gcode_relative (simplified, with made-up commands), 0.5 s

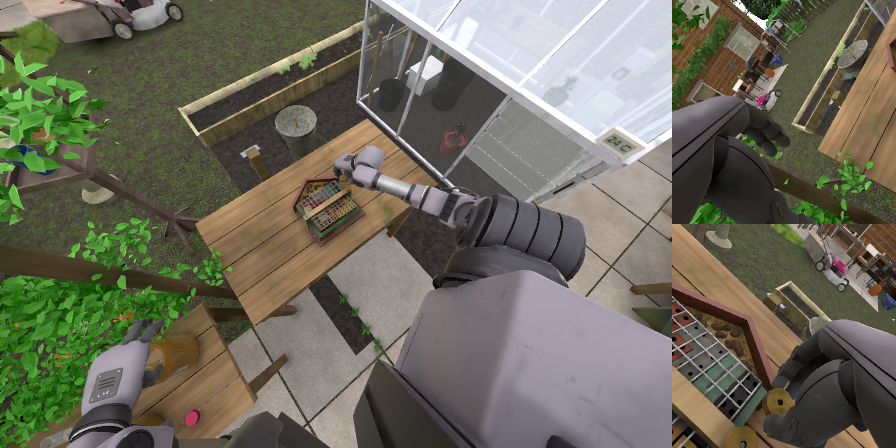R 425 -520 142, 0 0 -100, 98 -21 0, 22, tips 14 27 124, 22 64 125, 5 64 125, -12 43 56, -28 40 51. L 480 201 422, 34 -2 -94, -63 74 -24, 72, tips 15 -4 124, 24 -90 126, 5 -90 125, -11 -40 66, -27 -38 59. Base. Head -60 69. Camera 188 -48 954, 18 -31 -93, -87 -50 0

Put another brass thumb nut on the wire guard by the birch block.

T1 G91 G1 X17.4 Y77.2 Z2.0 A0.6 B0.1 C19.2 S7.5
T2 G91 G1 X0.0 Y0.0 Z0.0 A0.0 B0.0 C0.0 S71.6
